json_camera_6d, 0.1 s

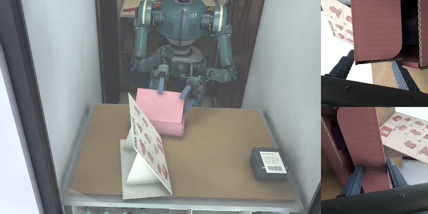R 1 -64 1531, -13 93 -33, -4 -34 -94, 46. L 111 -20 1503, -51 71 -48, 26 66 71, 73. Base. Camera 1769, 4 -82 -57
{"right": {"position": [0.001, -0.064, 1.531], "rotation": [0.991, 0.106, -0.080, -0.039, -0.340, -0.940], "gripper": 0.046}, "left": {"position": [0.111, -0.020, 1.503], "rotation": [-0.820, -0.235, 0.523, 0.261, 0.659, 0.705], "gripper": 0.073}, "base": [0.000, 0.000, 0.000]}

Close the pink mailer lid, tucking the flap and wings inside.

{"right": {"position": [0.001, -0.055, 1.535], "rotation": [0.991, 0.107, -0.080, -0.039, -0.339, -0.940], "gripper": 0.046}, "left": {"position": [0.111, -0.006, 1.511], "rotation": [-0.819, -0.239, 0.521, 0.276, 0.632, 0.724], "gripper": 0.075}, "base": [0.000, 0.000, 0.000]}
